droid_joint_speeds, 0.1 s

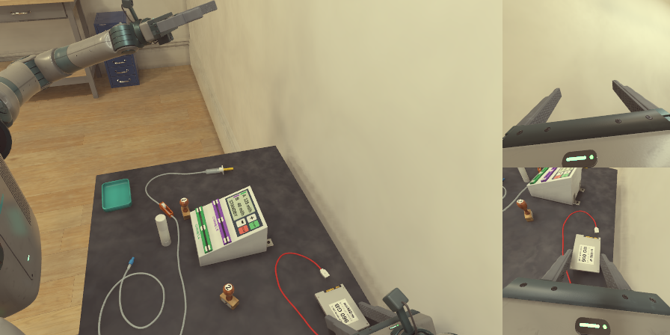R joints 43 50 -31 82 -79 86 -67, 638 -327 48, 7 70 -71, 99 -10 0, 69. L joints 28 76 -13 120 26 1 -112, 633 363 476, 77 -54 34, -60 -79 10, 128. Torso joints 646. Base. Camera 304 -548 708, 36 70 -62, 89 -46 0

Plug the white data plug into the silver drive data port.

[0.01, 0.00, 0.00, -0.01, 0.00, 0.01, 0.00, 0.54, 0.34, -0.53, -0.41, -0.33, -1.44, 0.54, 1.04, 0.00, -0.006, 0.000, 0.000, 0.00]
